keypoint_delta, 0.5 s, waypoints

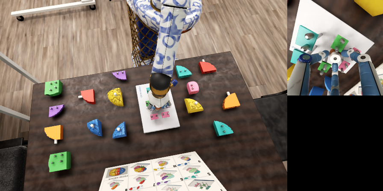R 42 745 261, 0 100 0, 17 0 -99, 36, tips 0 -26 146, 23 13 146, -22 12 146. Base. Camera 1566, -3 92 38, 100 3 0

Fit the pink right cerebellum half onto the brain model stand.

R503468502499500504501500495t500500500i501500500m499501500 B500500500
